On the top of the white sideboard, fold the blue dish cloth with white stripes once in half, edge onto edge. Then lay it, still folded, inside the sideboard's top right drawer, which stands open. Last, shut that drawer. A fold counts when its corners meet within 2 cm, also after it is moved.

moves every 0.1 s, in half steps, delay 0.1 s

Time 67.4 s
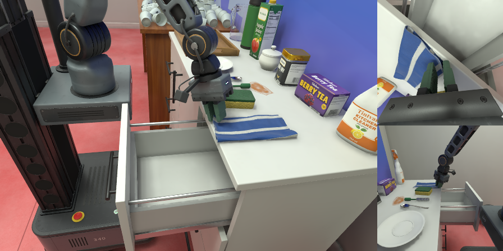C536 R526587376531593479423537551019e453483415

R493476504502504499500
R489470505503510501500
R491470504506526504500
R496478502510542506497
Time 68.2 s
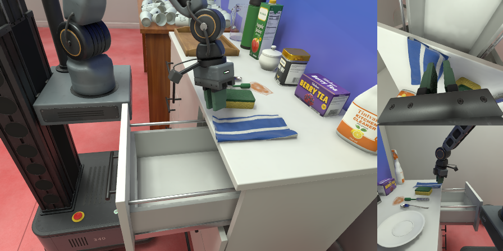C536 R524578376516596479454526585016e453483417

R504494498517570507500
R502494499517570507500
R503494501516570506500
R504498503512570503497
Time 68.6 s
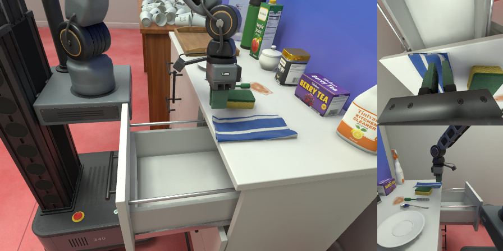C536 R525577376502599486502514599012e457485414

R503500505509570500500
R502502508507570496500
R501502511506572495500
R503504510506572495500
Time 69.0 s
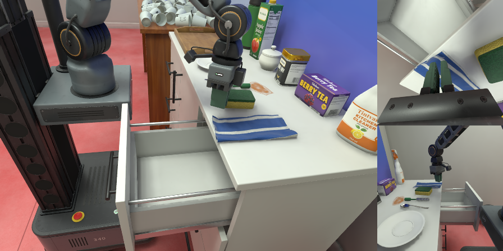C536 R525577377497600493551507586008e459486413

R503504510505572496500
R503504510505570496492
R503502512505566496500
R503504510505562497500
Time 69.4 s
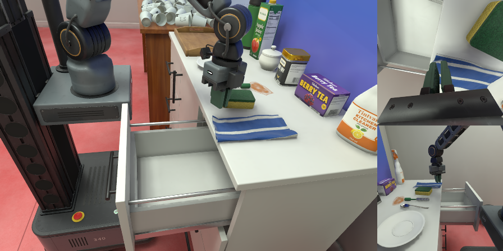C536 R526578380498600497587503549008e459486413

R501502506505548497500
R502502504504532498500
R501500502
R501500502500504500500
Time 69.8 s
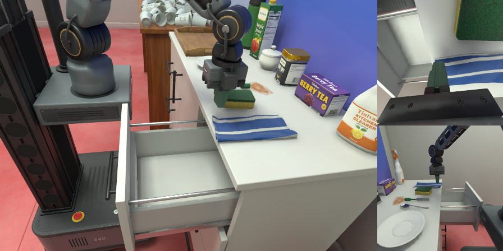C536 R526578381500600501598500520000e459486413

hold
R500500500
R499502498
R498506492
R499512485
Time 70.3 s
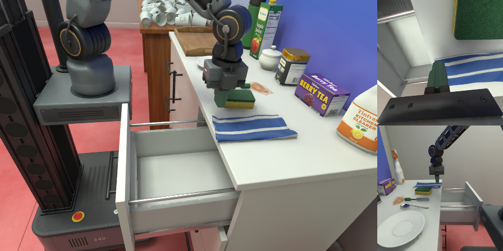C536 R526579381500600500598500520000e459487413

R500522478
R500528473
R499526480
R497522490
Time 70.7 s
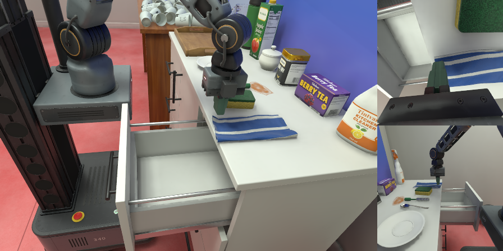C536 R526583376499600501598500520000e462489410

R496522500
R496522502
R498518501
R496514502
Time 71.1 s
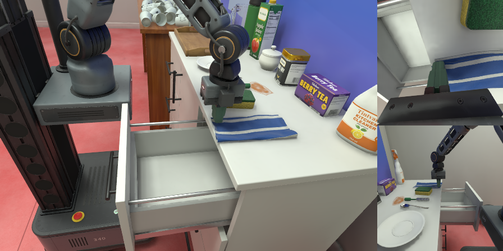C536 R525588376500600500598500520000e463490409

R498508501
R498504501
hold
R500504500500500500500
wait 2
R500496500
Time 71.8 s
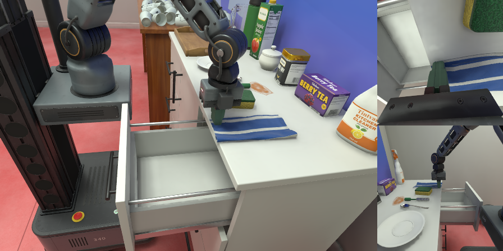C536 R525589376500600500598500520000e463490409

R502488499
R508478494
R514472489
R526476481
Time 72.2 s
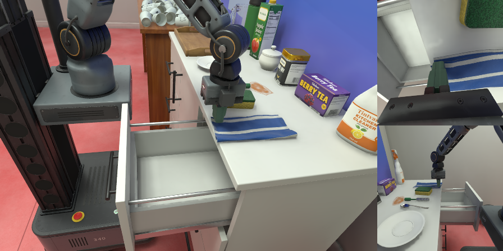C536 R527585374500600500598500520000e463490409

R534484474
R532492473
R523496480
R511498490
